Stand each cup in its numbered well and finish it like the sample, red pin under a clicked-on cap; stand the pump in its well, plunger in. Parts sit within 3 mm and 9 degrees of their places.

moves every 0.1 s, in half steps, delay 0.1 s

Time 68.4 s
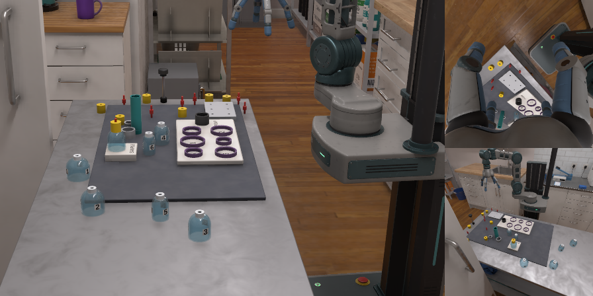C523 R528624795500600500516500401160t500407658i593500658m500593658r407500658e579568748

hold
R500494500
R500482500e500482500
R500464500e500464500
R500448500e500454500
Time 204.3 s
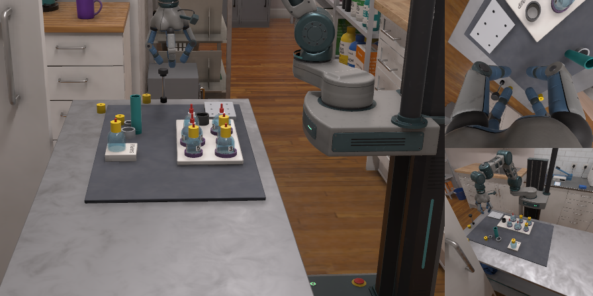C523 R458644767504600508400504494048t500466657i533500657m500533657r466500657e522564749

R441532588504534501500
R443540586504532501500
R446550583506530501500
R452564574506528501500
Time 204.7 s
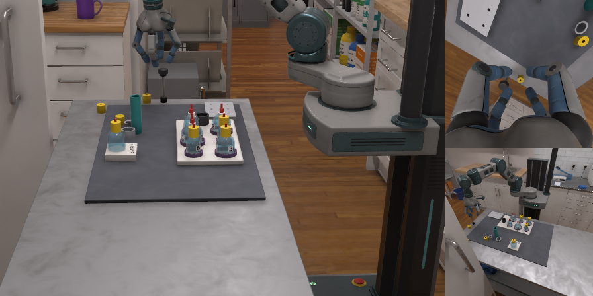C523 R446651786506599509402504519048t500466657i533500657m500533657r466500657e505577755

R456578563506526501500
R465590548505524503500
R476590532505520503500
R487576517504514501500
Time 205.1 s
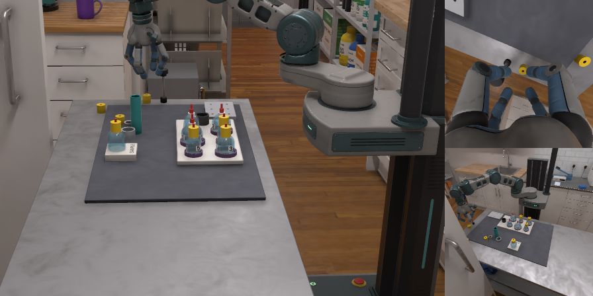C523 R438668798508599510407504537048t500466657i533500657m500533657r466500657e494594759

R491554506502508502500e492540510
R494528499
hold
hold
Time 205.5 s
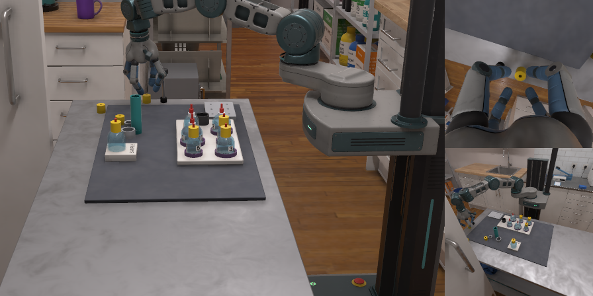C523 R437677800508599511409503542048t500466657i533500657m500533657r466500657e493599760

hold
R500518498
R500534498t500505500i494500500m500494500r506500500
R498540498t500511500i488500500m500488500r512500500
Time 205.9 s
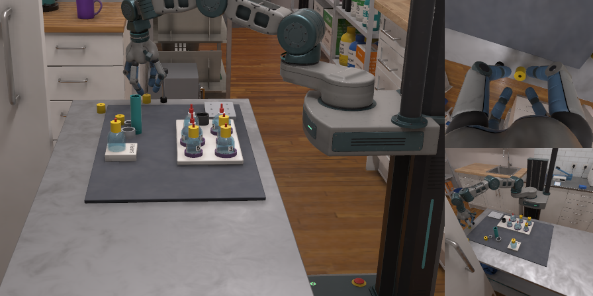C523 R437680800508599511409503542048t500466657i533500657m500533657r467500657e493600760

R498532500t500511500i488500500r512500500
R500518500t500511500i488500500m500488500r512500500
Rt500504500i498500499m500497499r503500499
Rt500505497i490500495m500491495r510500495
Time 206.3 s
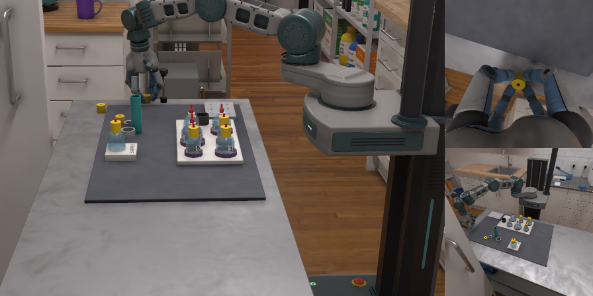C523 R437685800508599511409503542024t500478658i521500658m500521658r478500658e493602761

Rt500512493i478500488m500479488r522500488
Rt500519488i469500480m500470481r531500480
Rt500518490i470500481r529500482
Rm500472483
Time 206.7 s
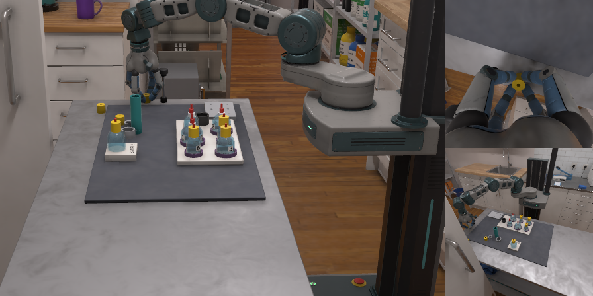C523 R437685800508599511409502542020t500481655i519500656m500519656r481500656e493602761

R500488500
R500468498500498500500
R504444491500492500500
R510422478500484500500
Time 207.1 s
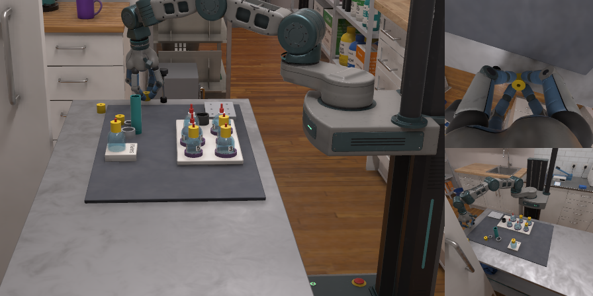C523 R437682800508599511409502541020t500481655i519500656m500519656r481500656e493601761

R516410462500476498500
R523412444500472498500
R527426427500470498500e551424469
R533438415498468498500e559432469
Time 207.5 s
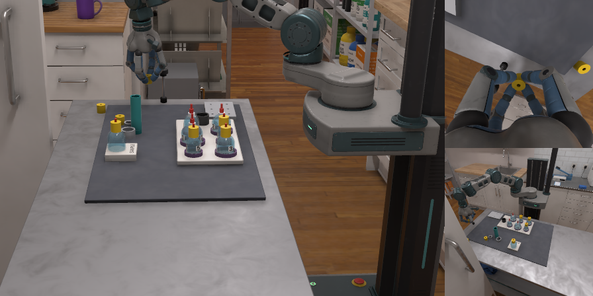C523 R440663790505599513403502524020t500481655i519500656m500519656r481500656e503581755

R536450409498466498500
R535462405498464498500
R536470402498462498500
R537476404498462498500
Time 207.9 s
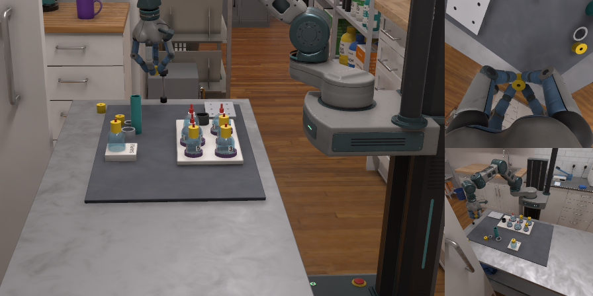C523 R447654771502599513400502499020t500481655i519500656m500519656r481500656e515569748

R537482404498462498500
R535486405498462498500
R535490405498462498500
R537490404498464498500
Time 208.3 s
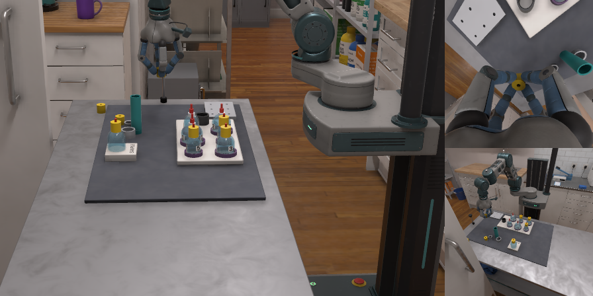C523 R455650751499599513404502472020t500481655i519500656m500519656r481500656e525561741

R536492402498464498500
R536492400498464498500
R536492400498464498500e530490477
R538492398498464498500e528492478
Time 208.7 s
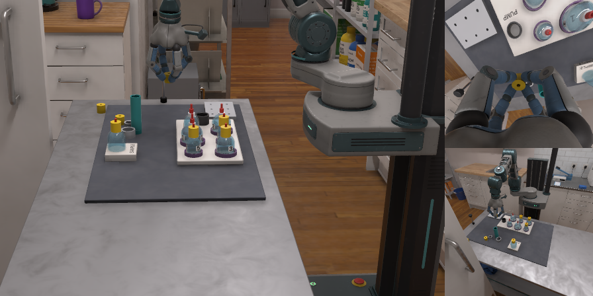C523 R463648731496599511415502447020t500481655i519500656m500519656r481500656e532557735

R540494399498466498500t500516492e524492477
R538498398498468498500
R536506400498470498500
R535518405500472498500
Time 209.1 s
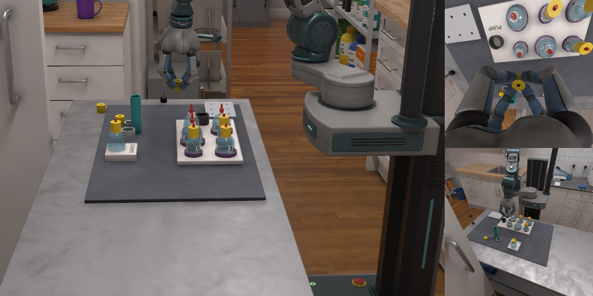C523 R471647709494599509430502428020t500481655i519500656m500519656r481500656e536556730

R529532424500478498500
R517540453498486500500
R508534480498494500500
hold
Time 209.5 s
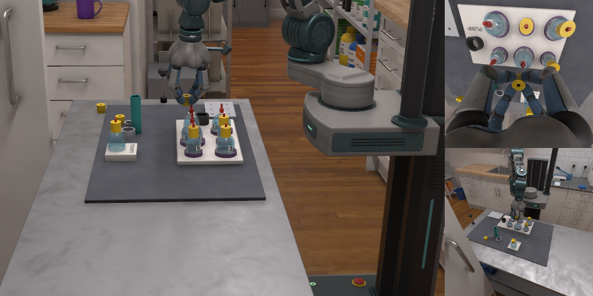C523 R476654696493599508441502419020t500481655i519500656m500519656r481500656e535557725

R502504500
hold
hold
R511512502
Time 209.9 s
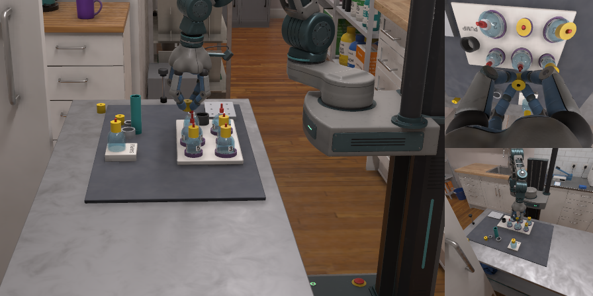C523 R476655696493599507441502419020t500481655i519500656m500519656r481500656e535557725

R521526504498500502500
R519536504
R509538502
R500536500
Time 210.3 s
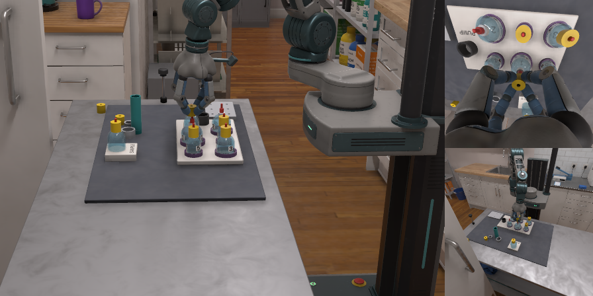C523 R479660696492599507441501419020t500481655i519500656m500519656r481500656e535557725

R500528500
R500522500
R500520500
R500514500
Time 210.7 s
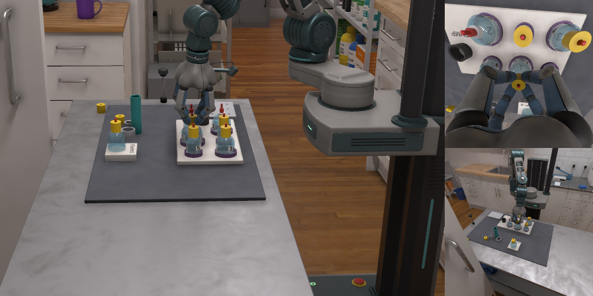C523 R479667696492599507441501419019t500481655i519500656m500519656r481500656e533558723

R500510500
R500504500
R500498500
R500494500
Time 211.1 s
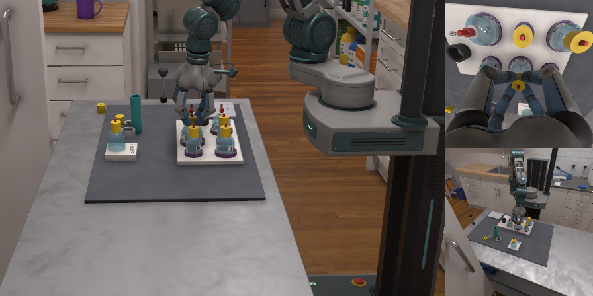C523 R479667696492599507441500419020t500481655i519500656m500519656r481500656e533558723

R500490500
hold
hold
hold
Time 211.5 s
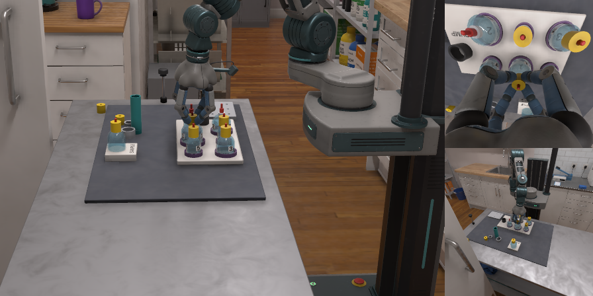C523 R479665696492599507441501419020t500481655i519500656m500519656r481500656e533558724

R500504500t500512494i477500487m501478488r522500488
R500508500t500504498i492500496m500492496r508500496
R500508500t500499500i501500500m500501500r499500500
Rt500497500i503500500m500503500r497500500
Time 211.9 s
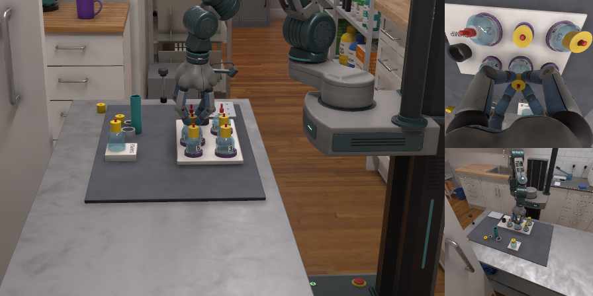C523 R479667696492599507441501419021t500480656i520500656m500520656r480500656e533558723

Rt500495500i505500500m500505500r495500500
Rt500491501i509500500m500509500r491500500
Rm500508501
Ri505500501r495500501
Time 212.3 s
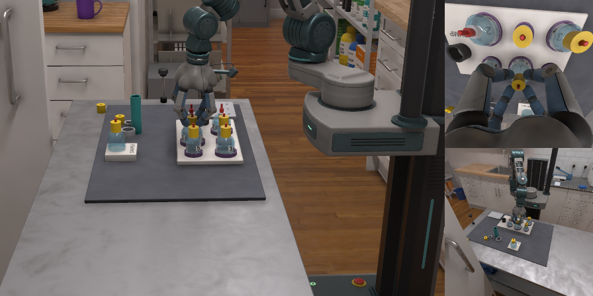C523 R479667696492599507441501419038t500471656i528500657m500528657r472500657e533558723

R500488500t500499501
R500470500
R497454503
R490448510
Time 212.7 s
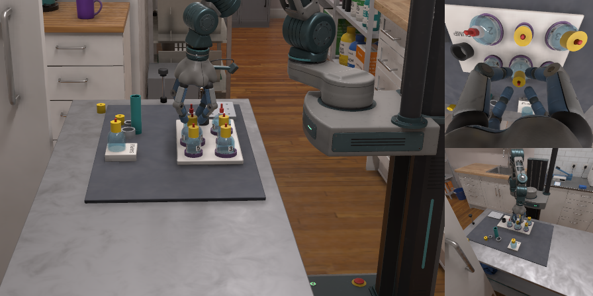C523 R479663696492599507441500419041t500470657i530500657m500530657r470500657e534557724

R475454526500500502500
R453466547498500502500
R432480566499500504500t500492500i508500500m500508500r492500500
R424492574497500505500e472518524
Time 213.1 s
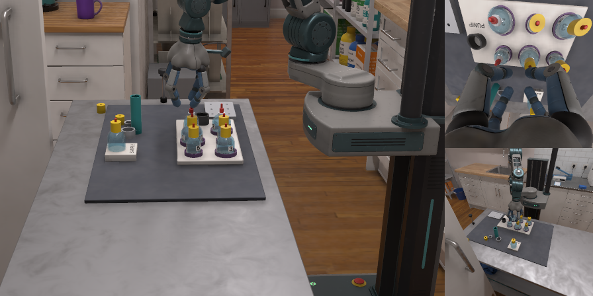C523 R470654705490599506441499419044t500469657i531500658m500531657r469500658e534556729

R422500576497500507500
R423502578498498509500
R421502578498498509500t500499500
R423502578498500509500
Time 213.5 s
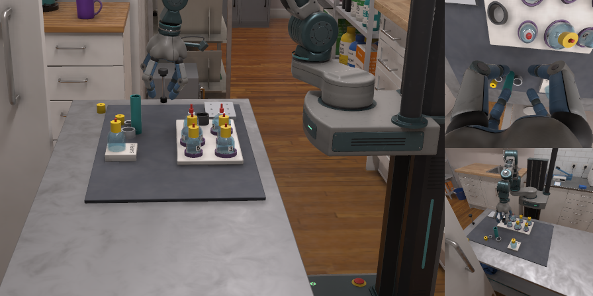C523 R453654721486599503442494419057t500462657i538500658m500538657r462500658e527560734

R423500578496500509500
R422500576496500511500
R420502576496500511500
R423504578496500511500
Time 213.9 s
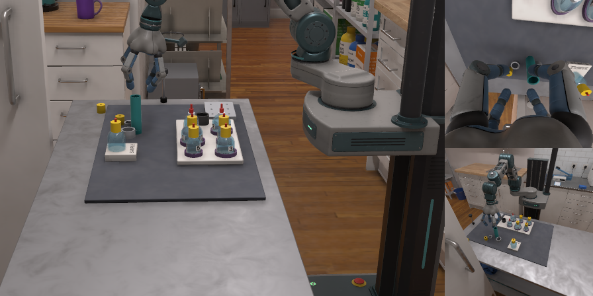C523 R437654737480598501443488419057t500462657i538500658m500538657r462500658e518566741

R423508578496500509500
R422510576496500509500
R422516574498500509500
R422522574498500511500e447566538
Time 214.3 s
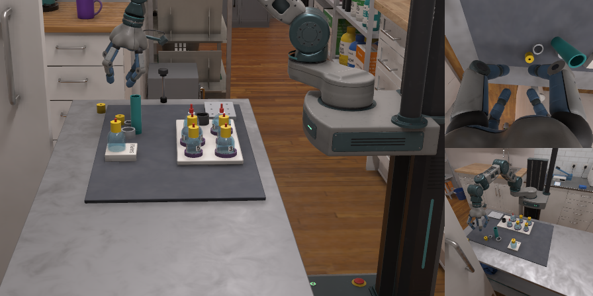C523 R420656754474597498444483419057t500462657i538500658m500538657r462500658e506575748

R424530574496500511500
R428540573496500509500
R433556561498500509500
R443572549498500509500
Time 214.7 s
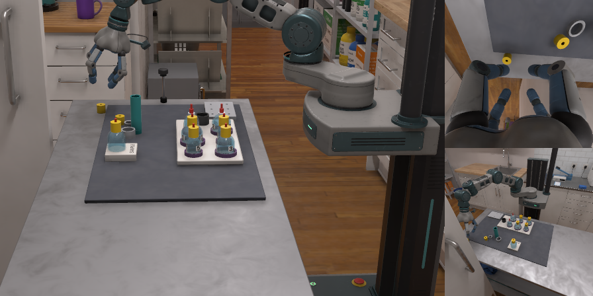C523 R405664768469595495445478419057t500462657i538500658m500538657r462500658e494592755

R460574535
R479564519499500504500
R491544504
R496520501
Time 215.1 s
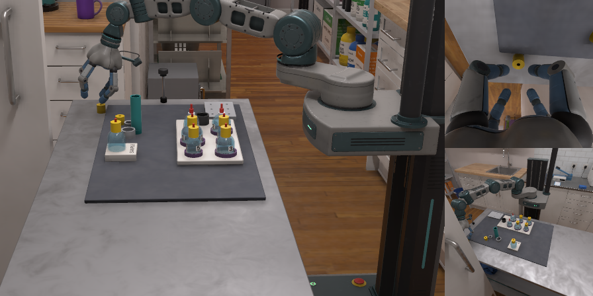C523 R400677773467594494446476420057t500462657i538500658m500538657r462500658e489605757

hold
hold
hold
R500512500
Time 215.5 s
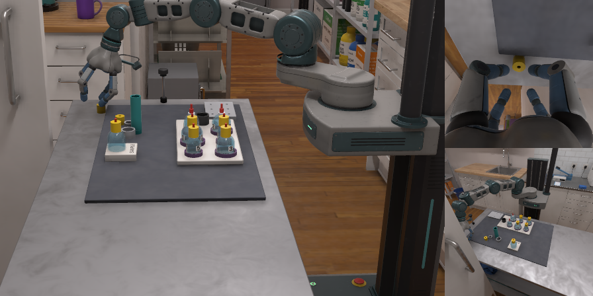C523 R400678773466594495446476420057t500462657i538500658m500538657r462500658e489605757

R502526500
R502530500
R500524500
R500514500
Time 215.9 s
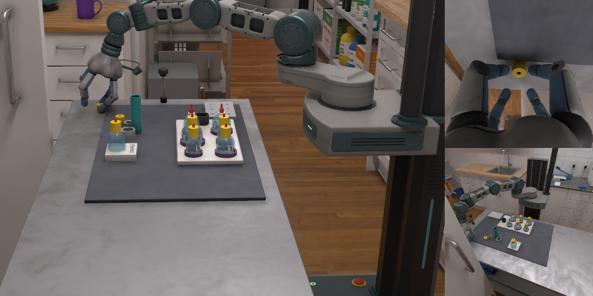C523 R400683773466594494446476420057t500462657i538500658m500538657r462500658e489608757

hold
hold
Rt500506500i494500500m500495500r506500500
Rt500502499i497500499m500498499r503500499
Rt500505499i492500498m500493498r508500498
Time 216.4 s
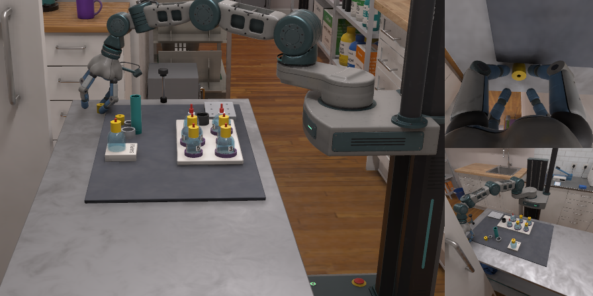C523 R400684773466594495446476420051t500465657i535500657m500535657r465500657e489608757

Rt500505500i495500500m500496500r505500500
Rt500503501i497500501m500497501r503500501
Rt500503501i498500501m500498501r502500501
Rt500504500i497500500m500497500r503500500
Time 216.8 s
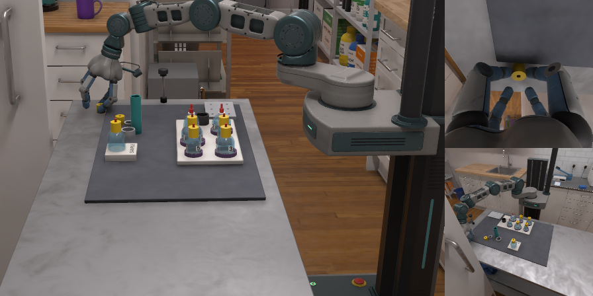C523 R400684773466594495446476420044t500468657i531500657m500532657r469500657e489608757

Rt500501500i499500500m500499500r501500500
Rt500503498i494500498m500496498r505500498
Rt500505497i490500496m500493497r508500496
Rr508500497
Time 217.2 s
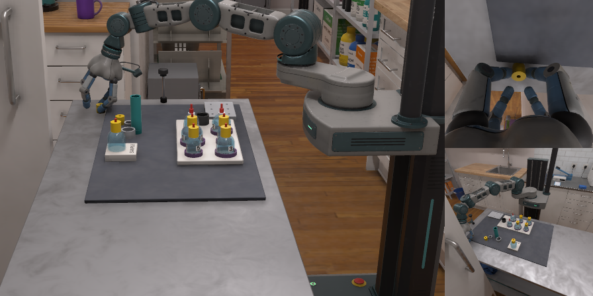C523 R400684773466594495446476420038t500471657i528500657m500528656r474500656e489608757

Rt500505498i492500497m500494498
R502490500t500505499
R502470500
R514460499
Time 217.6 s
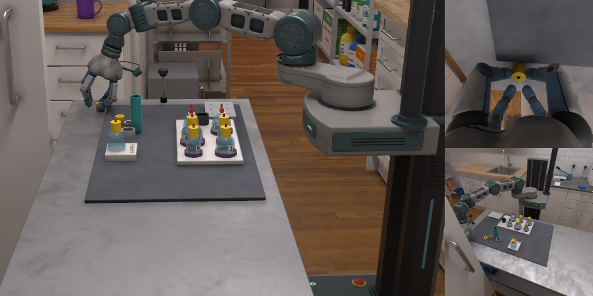C523 R400681773466594495446476420032t500471657i527500656m500522654r479500654e489606757

R533464499
R547482498e542444514
R548504496e542464514
R536516494e526480509
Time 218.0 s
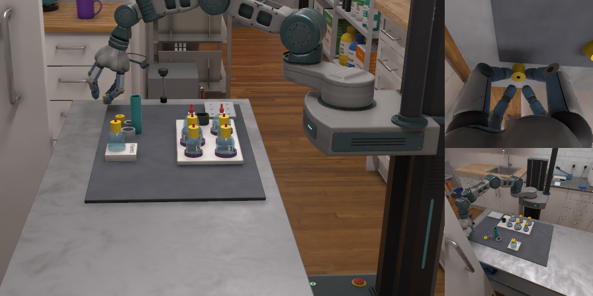C523 R408677773466594495446476420032t500471657i527500656m500522654r479500654e497595759

R516512497
R504504499
hold
hold
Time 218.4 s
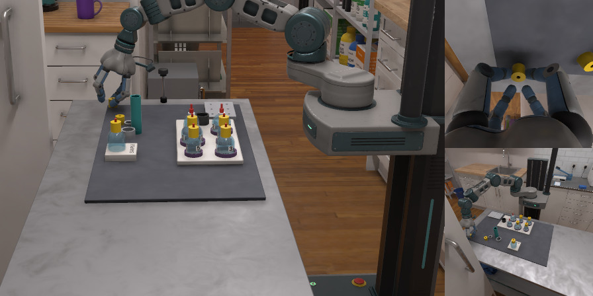C523 R410679772466594495446476420032t500471657i527500656m500522654r479500654e498594760

hold
hold
R498502498502500500500
R498506498
R498508498502500498500
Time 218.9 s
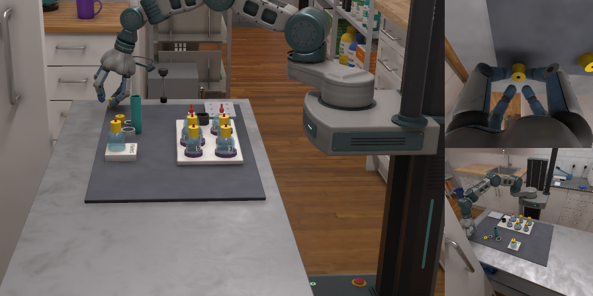C523 R410679772467594495446477419032t500471657i527500656m500522654r479500654e498595759

R500508500
R500508500
R500506498t500504498i495499498
R500504498t500501499i498500499
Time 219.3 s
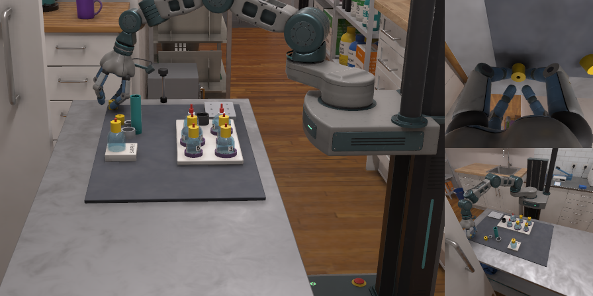C523 R410681772468594496445477419032t500471657i527500656m500522654r479500654e497596759

Rt500499500i501500500m500501500r499500500
Rt500497500i503500500m500503500r496500500
Rt500495500i505500500m500506500r494500500
Rt500491500i509500500m500511502r488500502
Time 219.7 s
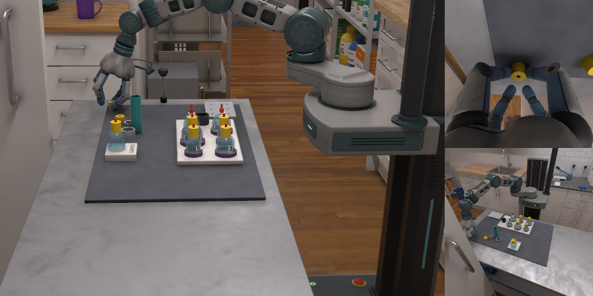C523 R410681772467594496445477419038t500468657i531500657m500525654r476500654e497596759

Rt500494501m500511503r488500503
Ri505500501m500510503r489500503
hold
Rm500504501r496500501
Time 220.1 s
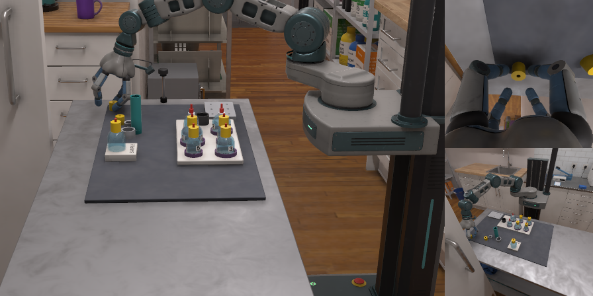C523 R410681772467594496445477419056t500461658i538500657m500536657r464500657e497596759

hold
hold
R500486500502500498500
R502472502503500493500
R504470501504500483500
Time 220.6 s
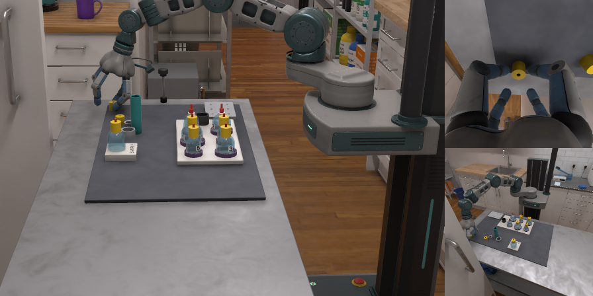C523 R410678772469595496445479419057t500461658i538500658m500538657r462500657e497595758

R507478503507502474500t500505500i495500500m500496500r504500500
R506486501508500470500t500504499i495500499m500496499r505500499
R510488500508500472500t500504500i496500500m500496500r504500500
R515498501506502480500t500503499i496500499m500496499r504500499
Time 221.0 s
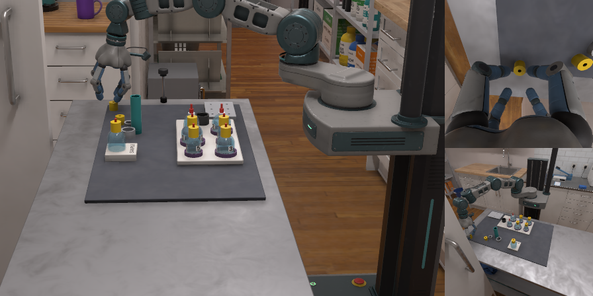C523 R412675773486599501442492419051t500465657i534500657m500535657r466500657e491598754

R512506499504502489500t500501500i499500500m500499500r500500501
R509506502
Rm500501501
hold
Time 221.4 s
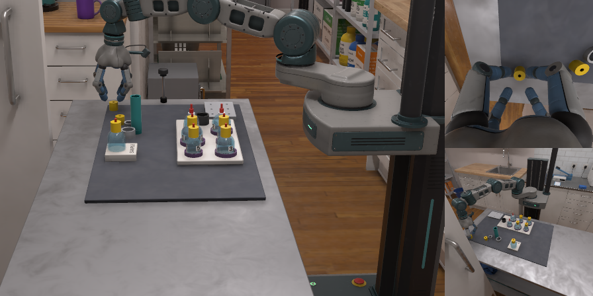C523 R414676773493600503441498419047t500467657i533500657m500533657r466500658e487602751

hold
R502518500i501500500
R504534499t500505500i495500500m500494500r507500499
R504538501t500511500i489500500m500488500r513500499
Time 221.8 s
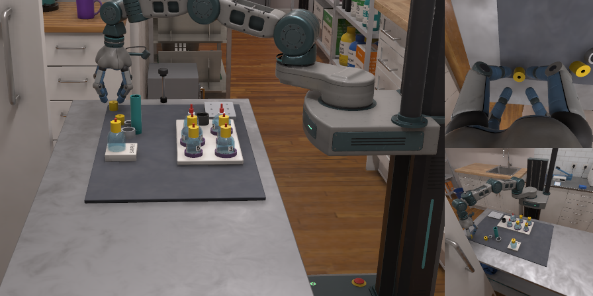C523 R414679773493600503441498419046t500468657i532500657m500533658r467500658e487602751

R502528502t500511500i489500500m500488500r513500500
R502518500t500512500i489500500m500488500r512500500
Rt500502499i497500499m500497499r503500499
Rt500508496i488500494m500487494r512500494
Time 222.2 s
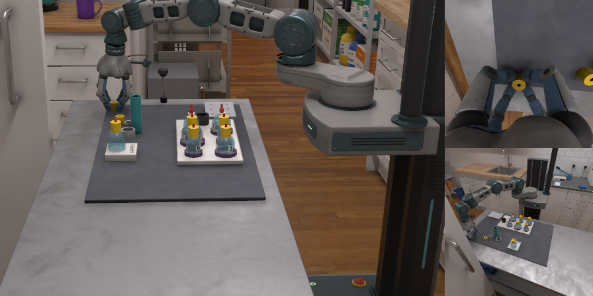C523 R415683773493600503441498419023t500479658i522500658m500521658r480500658e487604751

Rt500515492i477500487m500476486r523500486
Rt500520489i470500482m500469481r530500481
hold
Rm500471482
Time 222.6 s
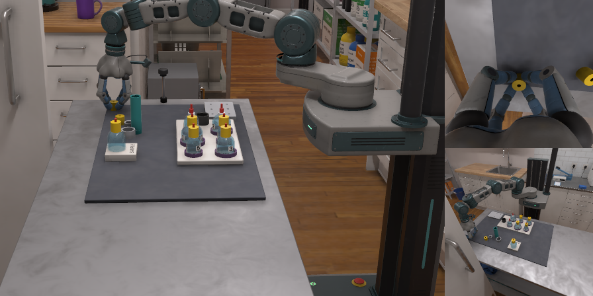C523 R415683773493600503441498419019t500481656i519500656m500519656r482500656e487604751

R503490497t500518490
R509472494
R528462480
R555462462e551424501
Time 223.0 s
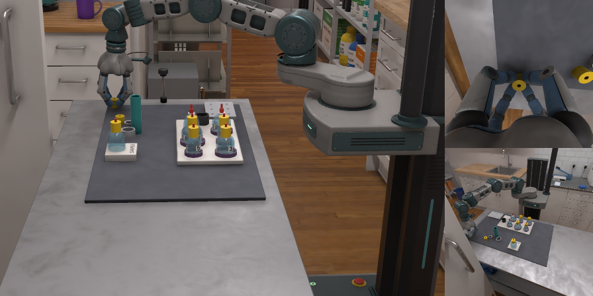C523 R417679771492600503441498419019t500481656i519500656m500519656r482500656e490597751

R579464446498500498500e569408496
R591466440e576410490
R593470435
R594472435
